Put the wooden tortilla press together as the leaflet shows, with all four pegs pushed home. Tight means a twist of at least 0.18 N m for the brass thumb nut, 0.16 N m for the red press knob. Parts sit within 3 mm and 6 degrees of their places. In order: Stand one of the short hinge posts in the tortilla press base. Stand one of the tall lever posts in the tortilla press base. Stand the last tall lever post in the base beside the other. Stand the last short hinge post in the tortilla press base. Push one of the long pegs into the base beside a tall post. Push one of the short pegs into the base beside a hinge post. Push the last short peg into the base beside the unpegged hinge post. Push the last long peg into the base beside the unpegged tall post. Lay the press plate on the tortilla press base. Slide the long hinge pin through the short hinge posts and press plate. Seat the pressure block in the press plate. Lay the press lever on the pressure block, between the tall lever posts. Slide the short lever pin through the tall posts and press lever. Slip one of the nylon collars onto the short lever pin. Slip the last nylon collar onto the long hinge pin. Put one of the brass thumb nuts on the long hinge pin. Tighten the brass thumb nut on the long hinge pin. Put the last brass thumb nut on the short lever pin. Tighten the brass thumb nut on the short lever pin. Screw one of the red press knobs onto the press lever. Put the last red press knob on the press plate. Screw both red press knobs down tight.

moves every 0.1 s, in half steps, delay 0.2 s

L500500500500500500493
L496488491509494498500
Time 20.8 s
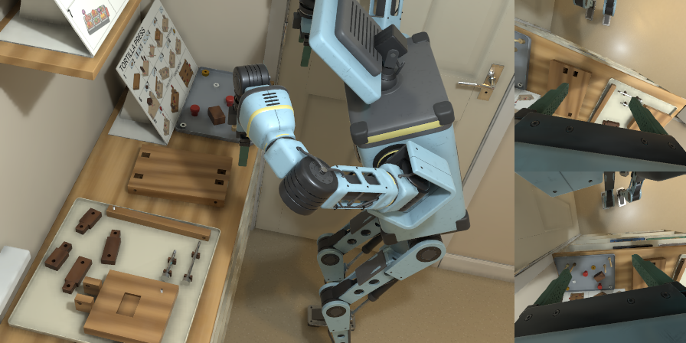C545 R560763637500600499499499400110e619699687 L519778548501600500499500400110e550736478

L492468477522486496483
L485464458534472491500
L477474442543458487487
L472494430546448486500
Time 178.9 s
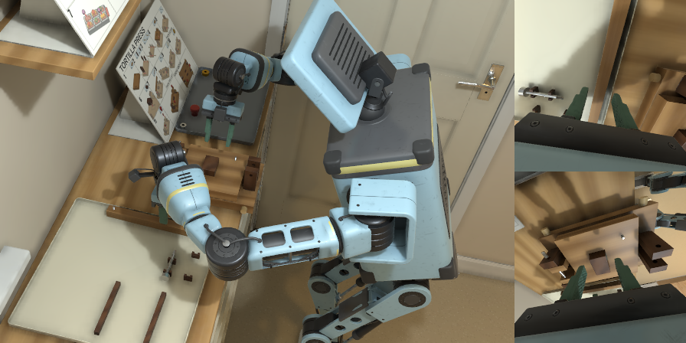C545 R504812592491595469597501476052e553794659 L473832534501600500524500597044e512784468

R541458589481512503500
R534464576485510502500
R527472558489506503500
R514486531
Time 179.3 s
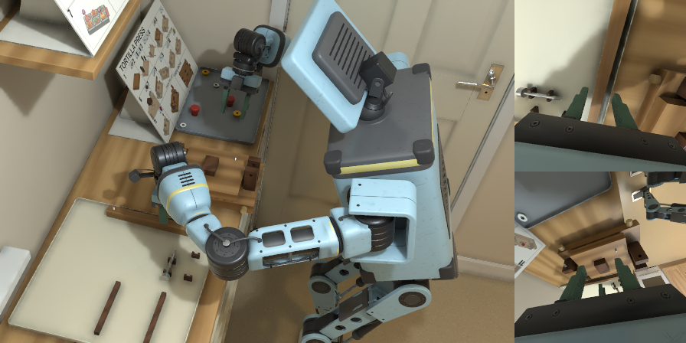C545 R513803612484589457594500466052e572792677 L472833534500600500524500597044e512784468

R504496509498502499500
hold
hold
L502516501
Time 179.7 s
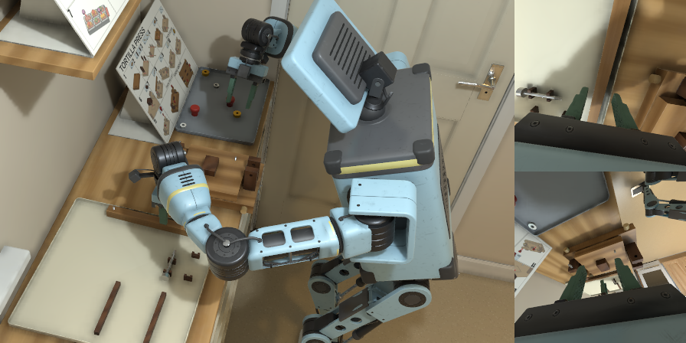C545 R516800618482587454593500464052e581790682 L472833534500600500524500597044e512784468

L502534501
L500542500501498498500
L498538501501498498489
L500524500500500500500
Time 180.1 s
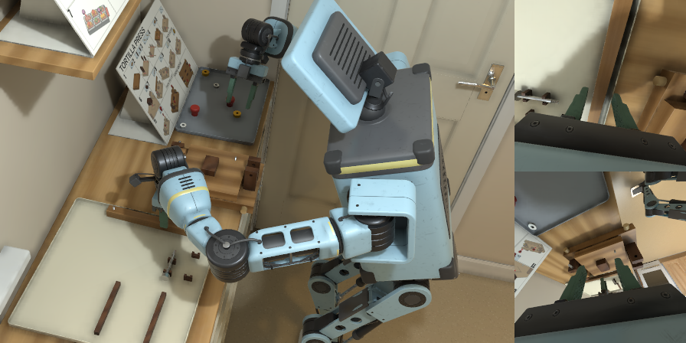C545 R516800618482587454593500464052e581790682 L473837534500600500523500597044e513786468

L500510500499500502460
L500502500500500500467
L500504500500500500500
hold
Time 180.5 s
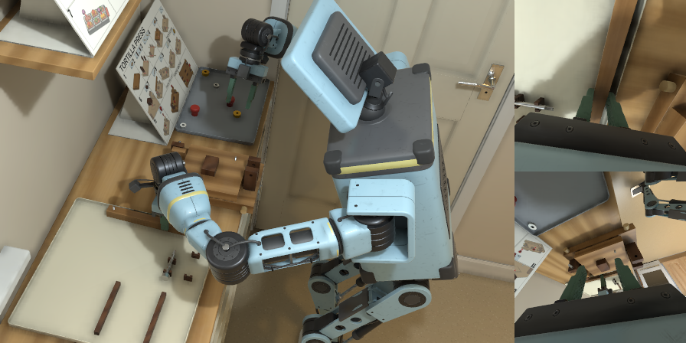C545 R516800618482587454593500464052e581790682 L472842534500600500523500597023e513789468

hold
L500478500
L503452503
L512424518
L526416534
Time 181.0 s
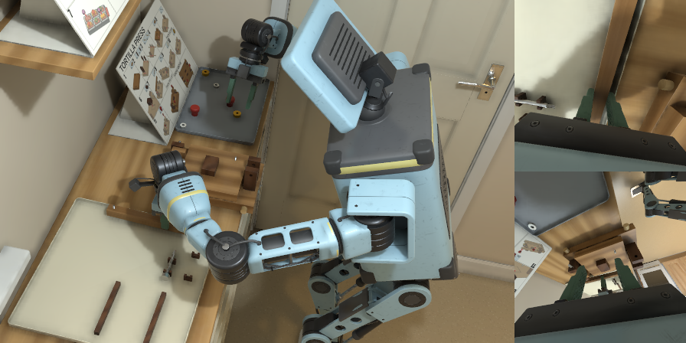C545 R516800618482587454593500464052e581790682 L472839534500600500523500597023e513788468

L541424560500498500500
L556440580e488456551
L562450590500498500500e489448561
L562452590500498500500e494446567
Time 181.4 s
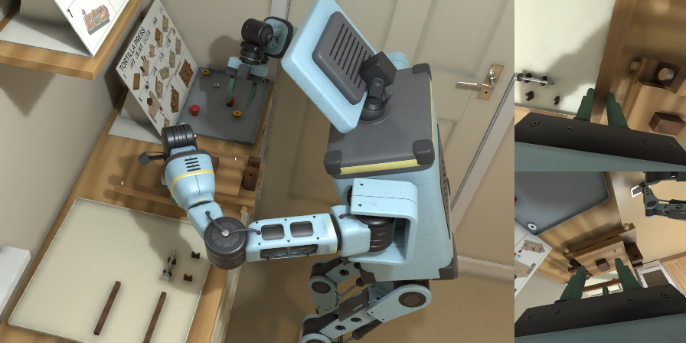C545 R516800618482587454593500464052e581790682 L480822544501600500522500598023e511781473

L562454590500496500500e499448570
L562454590e503458576
L562462588500498500500
L556474580501498498500
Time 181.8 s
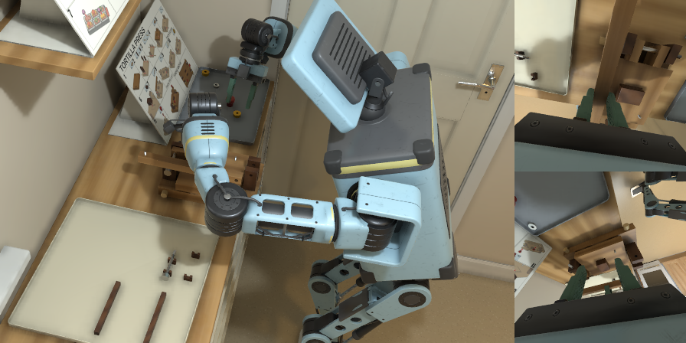C545 R516800618482587454593500464052e581790682 L493811564500600499520501598023e509769488

L538500557
L521524529
L507522510
hold
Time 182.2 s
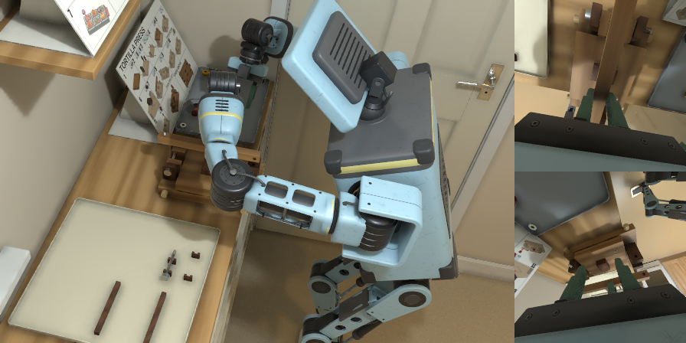C545 R516800618482587454593500464052e581790682 L504809579501600499519501598023e511766503

L500500500
hold
L498502499504500501500
L494508500528498497500
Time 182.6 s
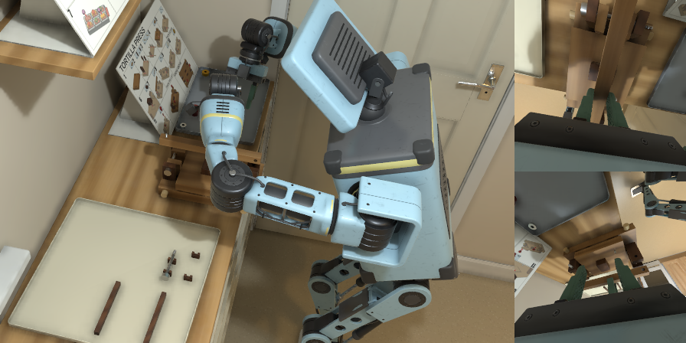C545 R516800618482587454593500464052e581790682 L505811580501600500519500598023e512767504

L490514499548498493500
L493516496535500493500
L497514497
L500508500502500501500
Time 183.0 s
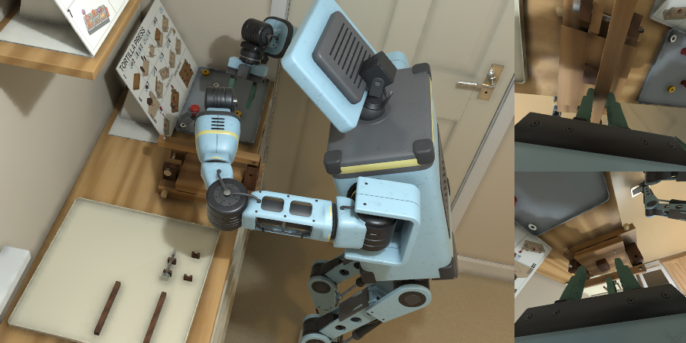C545 R516800618482587454593500464052e581790682 L503813579504598522517478596023e510773494

L499504496498500501500
L499506496487500502500
L500510500476500504500
R499500502 L502520507471500506500
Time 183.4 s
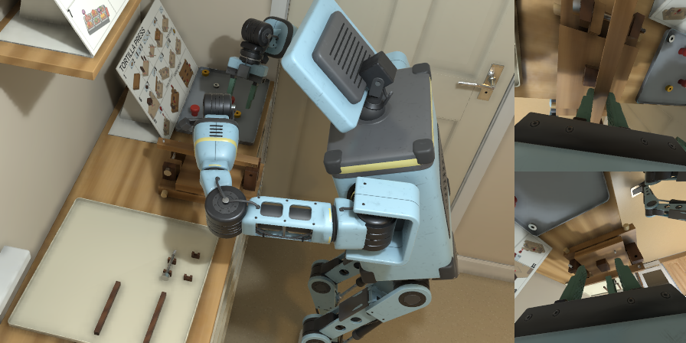C545 R516800618482587454593500464052e581790682 L503815579504597523518477596023e510776491

L502524509474500505500
L501522504482498503500
L500516500491500504500
L499510498
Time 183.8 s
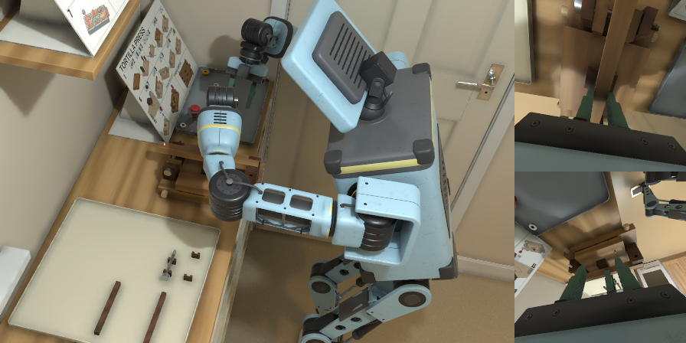C545 R516800618482587454593500464052e581790682 L503819580501600502518497598023e511773501

L500502500500500500500
hold
hold
R500500500502484507500 L500500500
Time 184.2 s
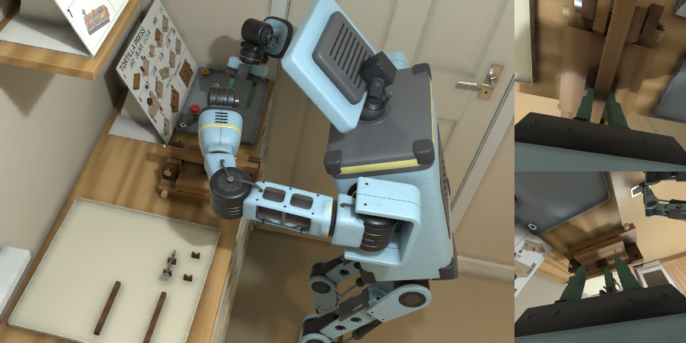C545 R516800618482587454593500464052e581790682 L503821580500600500518500598023e512773503

R500500500506468516500 L500500500500500500510
R500500500508456523500
R500500500511446528500 L500496500500500500505
R500500500512442530500 L501472498
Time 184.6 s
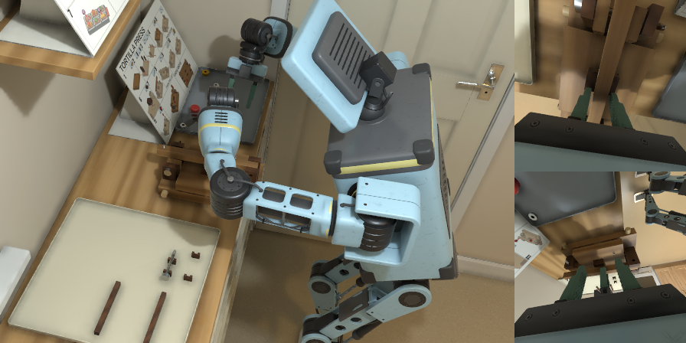C545 R516800618483587454598509480052e581790682 L503821580500600500518500598033e512773503

R500500500512442532500 L497450489502506501500
R501500498512442532500 L488462455511524499500
R501500498512442530500 L477488421519540497500
R499500498510442530500 L468508401521548498500
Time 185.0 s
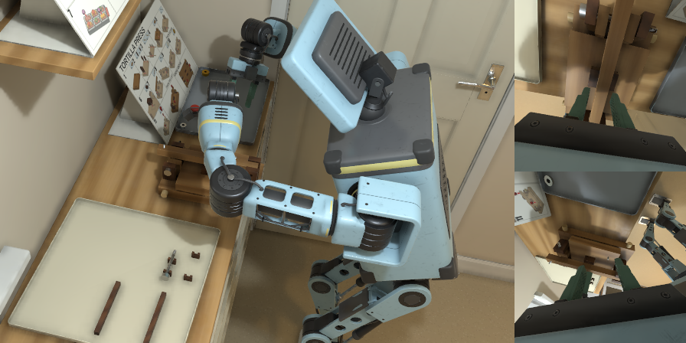C545 R516800618482587453592532524052e581791681 L503814578500600502522498597038e511770502

R500500500510442530500 L469518398523550500500
R501502502512442530500 L470520400524550503500
R502500501512442530500 L470520400526550505500
R501500498512442530500 L469520398525550507500
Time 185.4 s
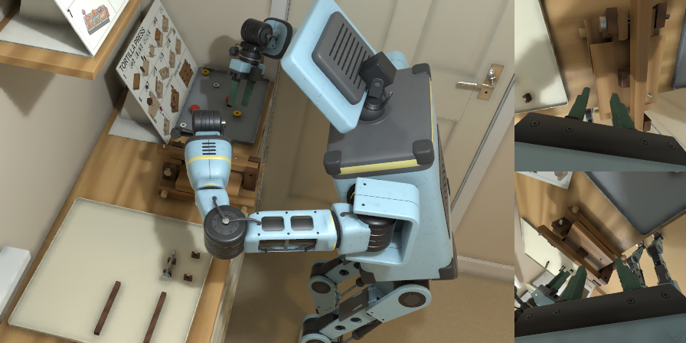C545 R516800618483586453562547563052e581792681 L496816557504598519555483581038e510775476

R500500500512442530500 L469520398524550511500
R500500500512442530500 L470520400525548513500
R500500500510442530500 L470520400527548514500
R500500500510442530500 L468518400527548516500
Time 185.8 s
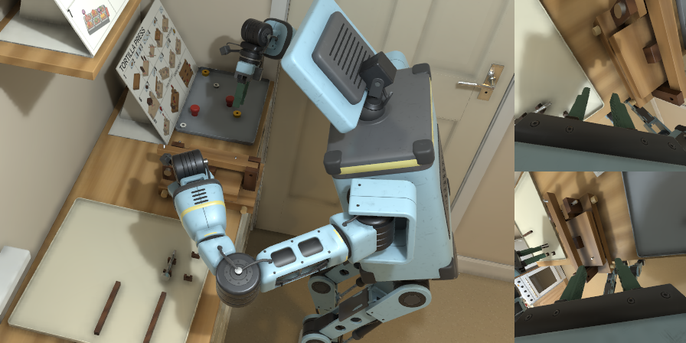C545 R516800618483587453516549585052e580793680 L489820534507593535582475551038e518782449

R500502500510444530500 L468518400528546518500
R500502500509452526500 L468518400528544520500
R500500500507464521500 L468520400527544522503
R500500500503480511500 L471522404526540524500
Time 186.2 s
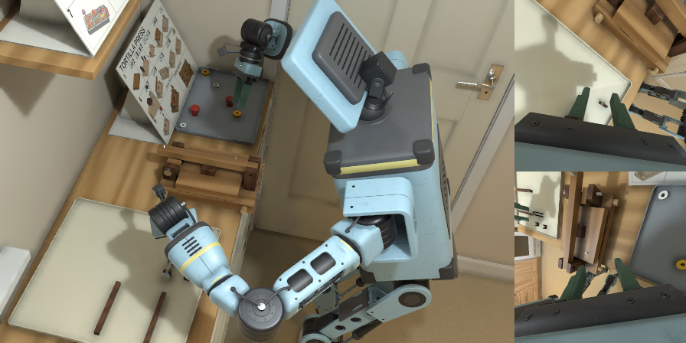C545 R516800618483586453473542587052e580794680 L483824514510586550596478518038e530787432

L474526416524534524500
L481532441518524518500
R500500500500500500500 L490534468510514509500
L496522486
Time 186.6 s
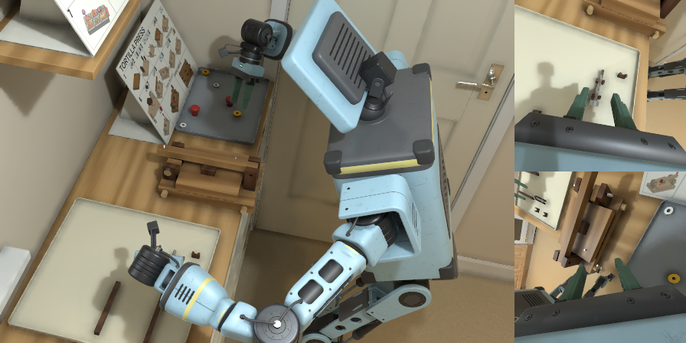C545 R516800618483586452454536581052e580794680 L476830491513576564599497484041e538790424

L499506498499502502500
hold
L500500500
L500502500
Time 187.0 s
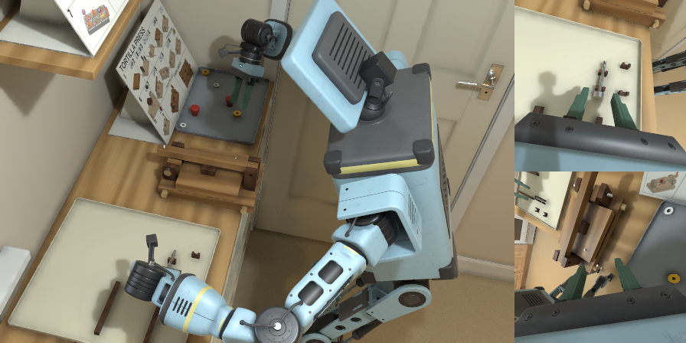C545 R516800618483586452454536581052e580794680 L475834489513574566598500480041e539792424

L501516502
L500530506e497504503
L499538504
L500536500500502500490
L501524498
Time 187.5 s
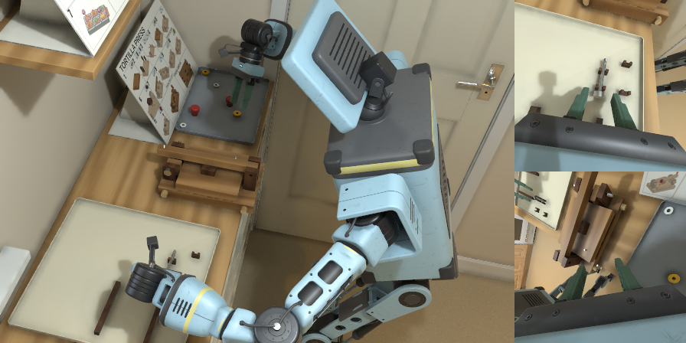C545 R516800618483586452454536581052e580794680 L475837489514574565598500480041e539792424

L500508500500500500466
L501504502
hold
hold
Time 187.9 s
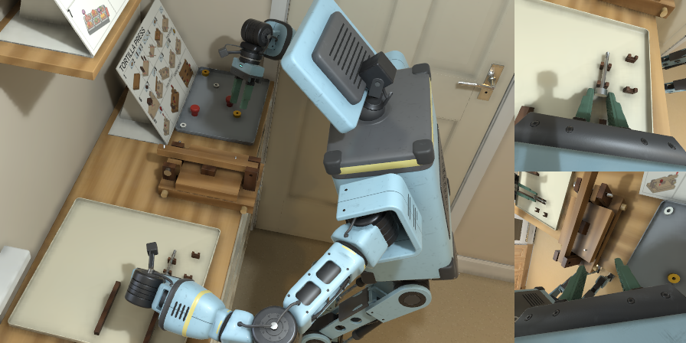C545 R516800618483586452454536581052e580794680 L475842489514574565598500479021e539794425

L501480502
L505454505
L521434522500500500500
L542434543
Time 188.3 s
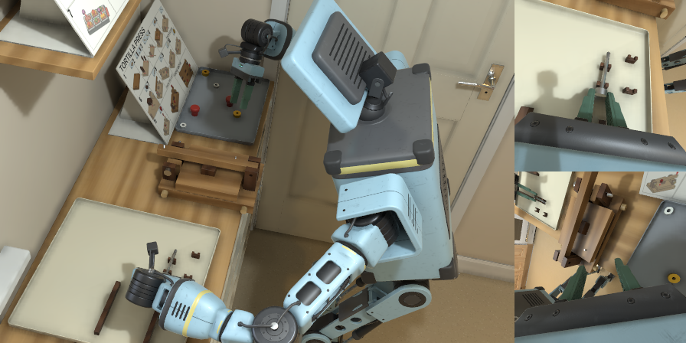C545 R516800618483586452454536581052e580795680 L475841490514574565598500479020e539793425

L561450565
L571468578501498498500
L576478584
L578478584
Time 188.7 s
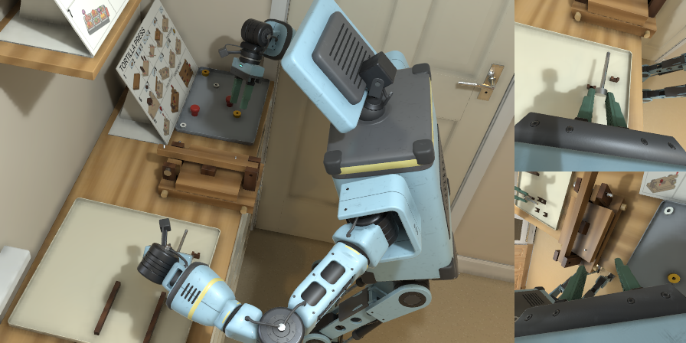C545 R516800618483586452454536581052e580794680 L484828499514575565598500479020e541789422

L578478584
L577478582502498501500e487496511
L578478583
L577478582
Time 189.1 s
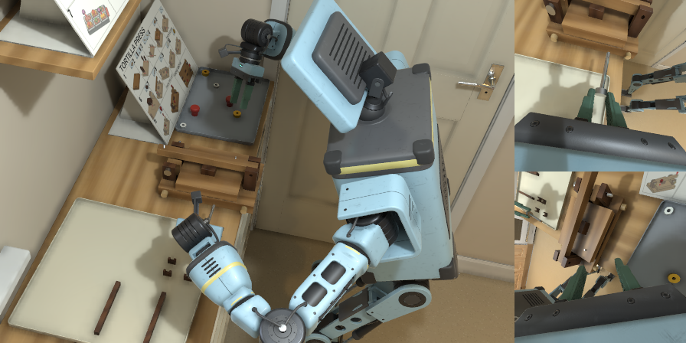C545 R516800618483586452454536581052e580794680 L501823517514575565598499480020e541790422

L573488579501500498500
L565500570501498498500
L545518548
L523530523
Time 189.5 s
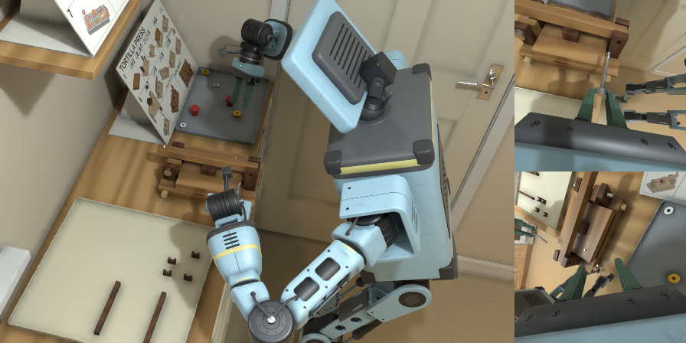C545 R516800618483586452454536581052e580794680 L518819536513574566598499481020e535791427

L508522509
L502508501
hold
hold
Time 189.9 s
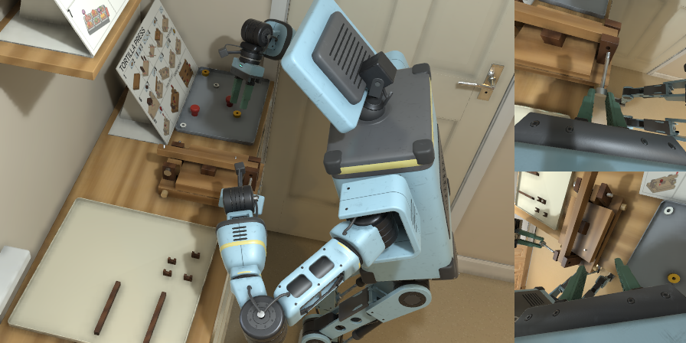C545 R516800618483586452454536581052e580794680 L524823542513574566598499482020e533795432

hold
L497498503502498501500
L496496507504496501500
L499496510
L501498511
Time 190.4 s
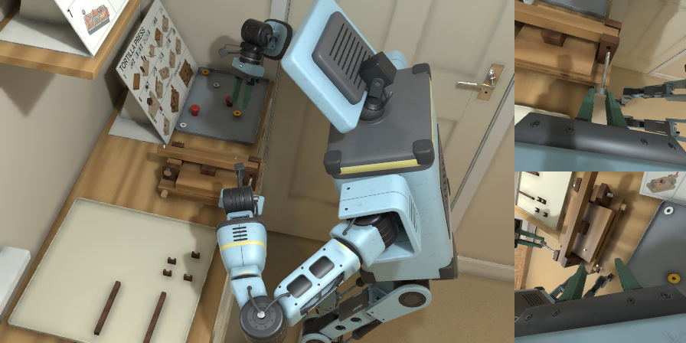C545 R516800618483586452454536581052e580794680 L524823543512574566599499483020e533795432

L501500511
L501500511
L501498511
L501498511
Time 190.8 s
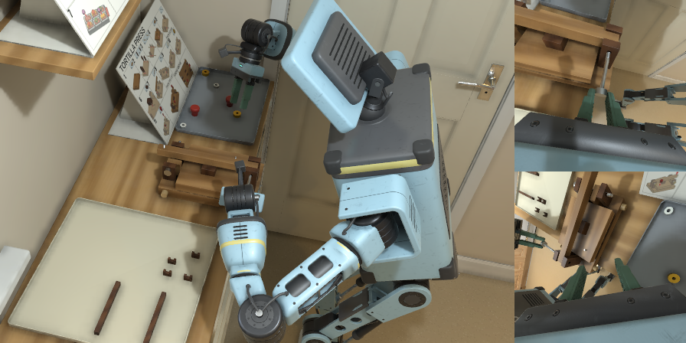C545 R516800618483586452454536581052e580794680 L524823545511573567599500484020e532796433

L503500511
L502500509
L502500509
L501500511
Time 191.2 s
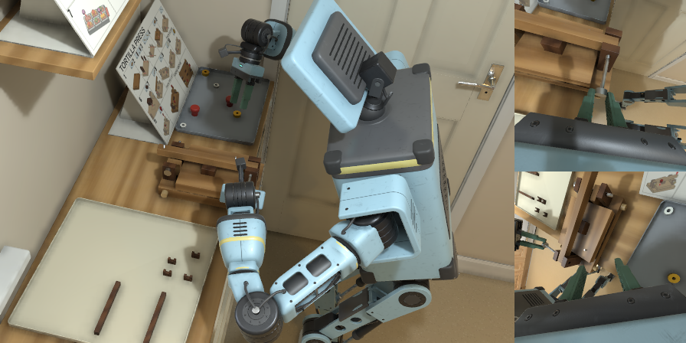C545 R516800618483586452454536581052e580794680 L524823547511573567599500484020e530796435

L503500511
L502500509e491494508
L501500504
hold
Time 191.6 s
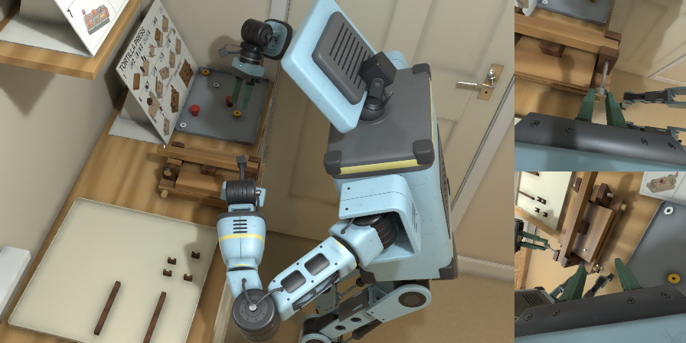C545 R516800618483586452454536581052e580794680 L525823550511573567599500484020e529797438

hold
L502500513
L504500528
L505500533499498502500
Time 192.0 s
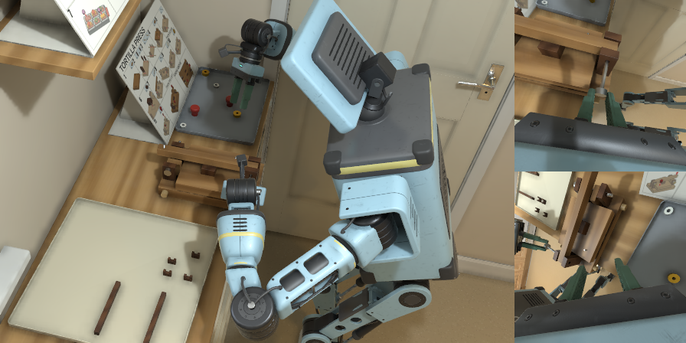C545 R516800618483586452454536581052e580795680 L525823550511573567599500484020e528796438

L506500531
L506500529
L504500530
L504500530
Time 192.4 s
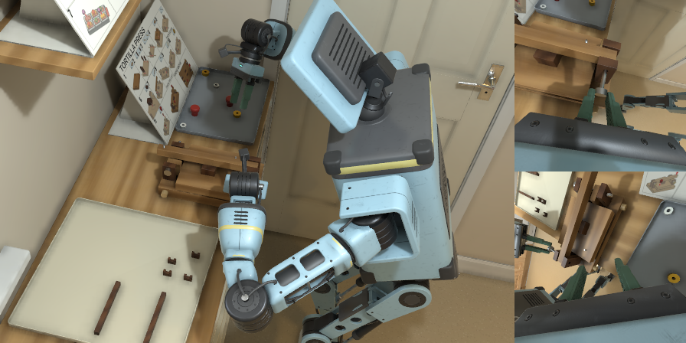C545 R516800618483586452454536581052e580795680 L526822557510573567599500485020e525798444

L504500528
L505500520
L502500513
L500500506
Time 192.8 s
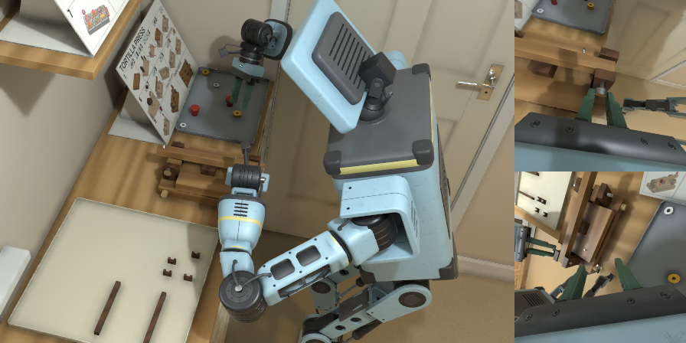C545 R516800618483586452454536581052e580795680 L527822563510573567599500485020e522799451

hold
L499502502
hold
hold
L501502504
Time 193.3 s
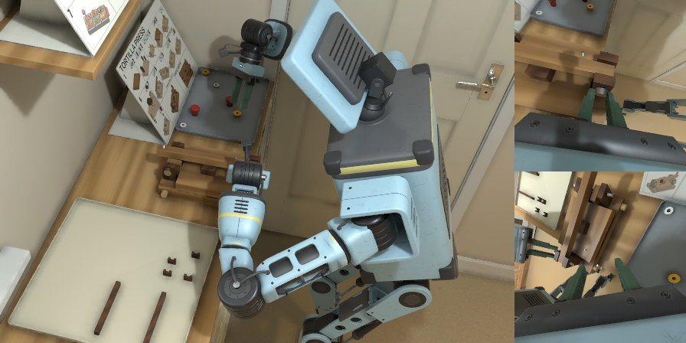C545 R516800618483586452454536581052e580795680 L528822565510573567599500485020e521799453

L502502509
hold
hold
L499502502
hold
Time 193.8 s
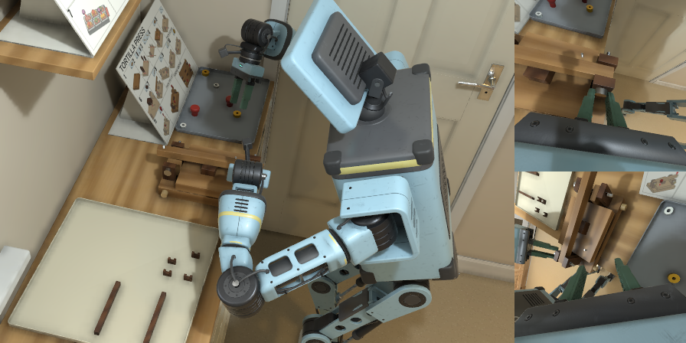C545 R516800618483586452454536581052e580795680 L528822566510573567599500485020e521800454

R498502506502500501500
R494510527505500497500
R489522555510502494496
R483532581514502494500
R479538596519504493494
R479540604519504491500
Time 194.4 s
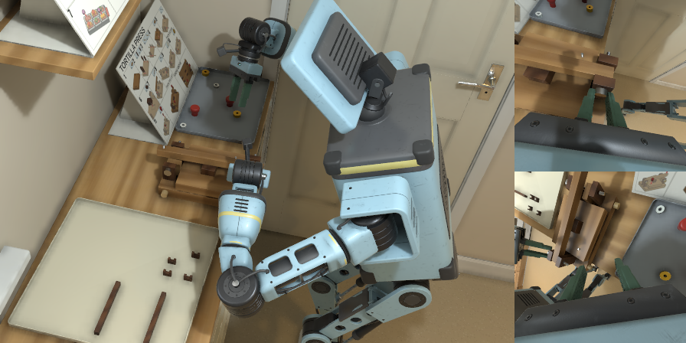C545 R515803624484588456456533583052e581794681 L528822566510573567599500485020e521800454

R478540606521504491500
R479540604521504493500
R477540604521504493495e500476506
R476540606521504491500e495474505
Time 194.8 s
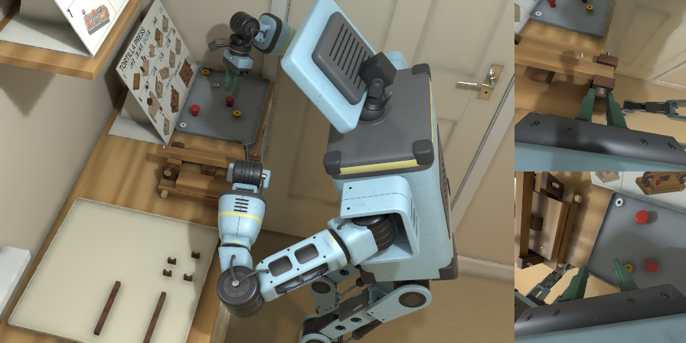C545 R511810644489594467459526587046e584792682 L528822566510573567599500485020e521800454

R476538606521504493500
R477540604521502493500
R477538602521502493496
R479540596518504495500
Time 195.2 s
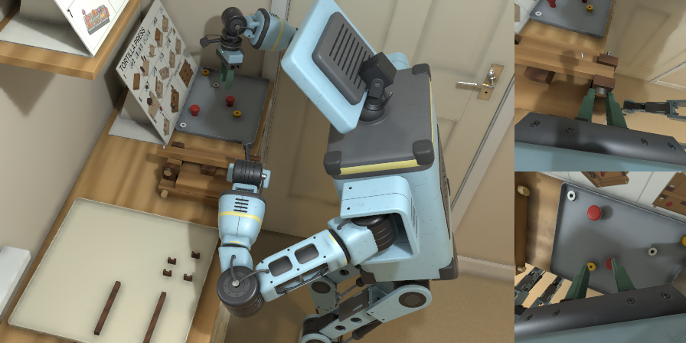C545 R506819667494598482463515592041e582788683 L528822566510573567599500485020e521800454

R480544584518504495500
R486542558513502498500
R491536531508500500500
R496522513
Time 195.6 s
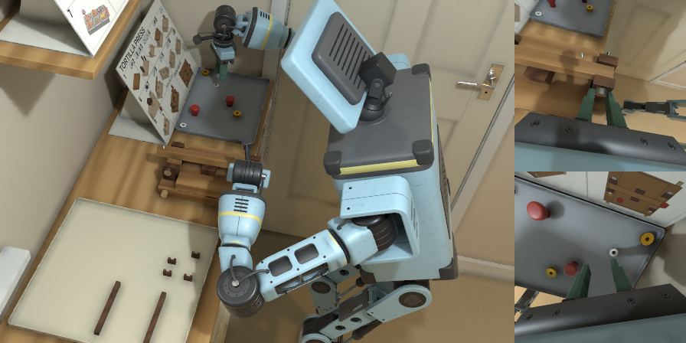C545 R501830691500600497466503594037e577788680 L528822566510573567599500485020e521800454

R497508503502500501500
hold
hold
R495518503
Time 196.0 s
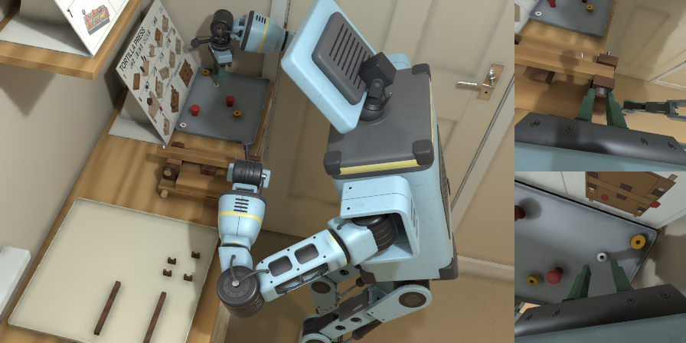C545 R500835695500600500466500594037e575789679 L528822566510573567599500485020e521800454

R492536506
R493544504
R497538503500502500492
R498524501
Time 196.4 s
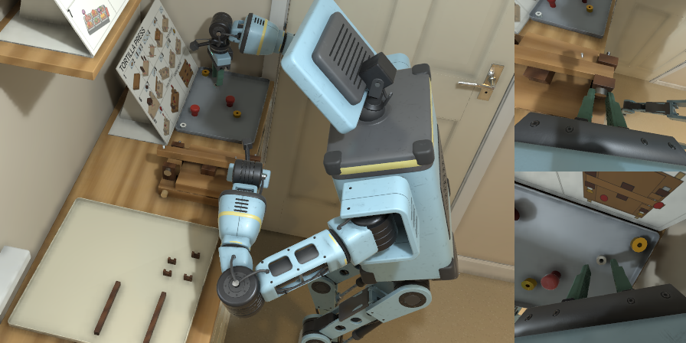C545 R499838695500600500466500594037e574790679 L528822566510573567599500485020e521800454

R500510500500500500470
R500504500
R500504500
hold
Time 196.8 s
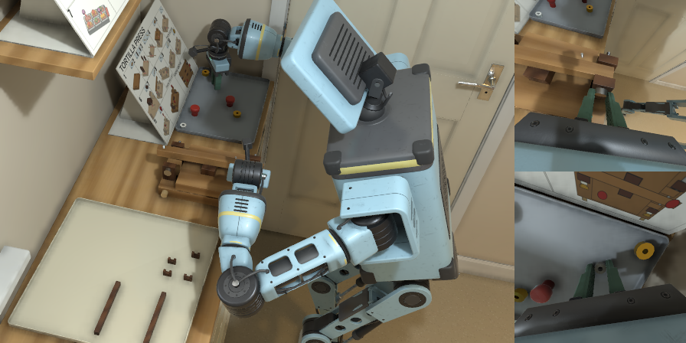C545 R499844696500600500467500594018e574792678 L528822566510573567599500485020e521800454

hold
R500478500
R502454494496498499500
R509440467485490502500
R519444433471482506500
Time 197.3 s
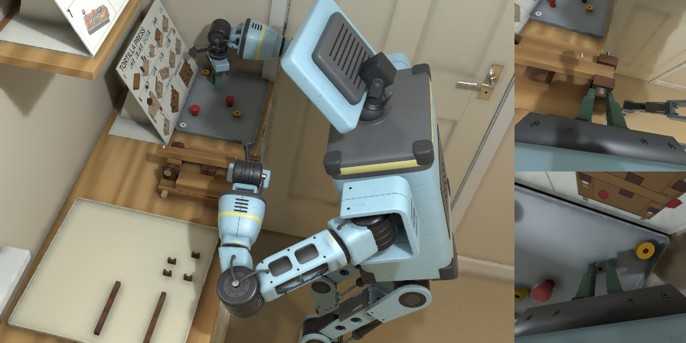C545 R499842695500600500466500594018e574791678 L528822566510573567599500485020e521800454

R531462405459474511500
R537480384452468515500
R539486378449466519500
R537486375448468523500
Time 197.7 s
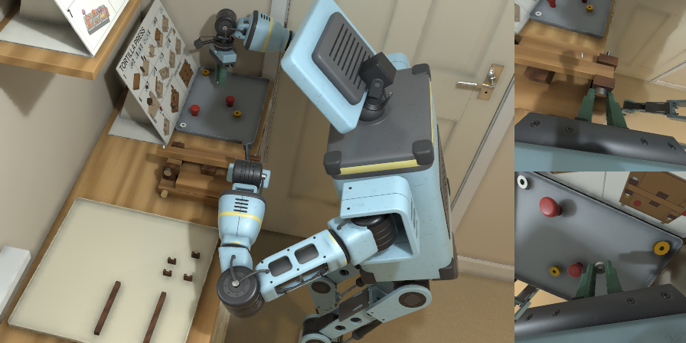C545 R503831682496598481454515588018e580790682 L528822566510573567599500485020e521800454

R537484375447470525500
R539484376448470529500
R541482378450472531500
R540480380451476534500
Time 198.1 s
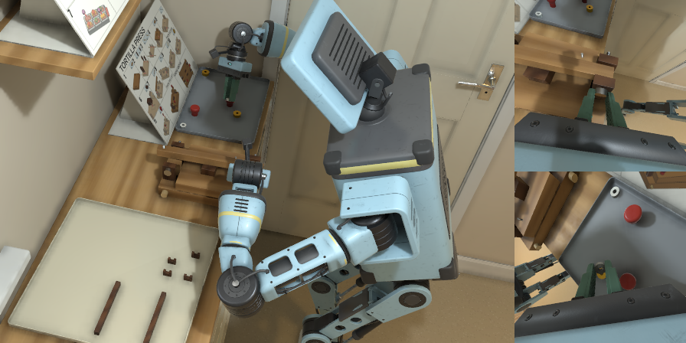C545 R511828655490583445431534564018e593795685 L528822566510573567599500485020e521800454

R538480380450478538500
R540480382450480538500
R540478382451484540500
R539478384453488541500
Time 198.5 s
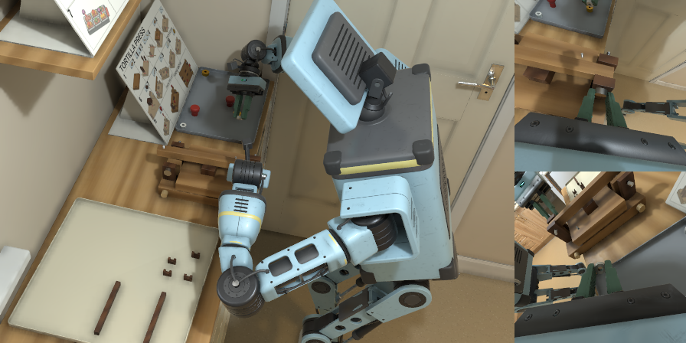C545 R520823629485555418412531537018e604800685 L528822566510573567599500485020e521800454

R537482392456492539500
R534490404458496538500
R526506430470498527500
R516520459483498516500
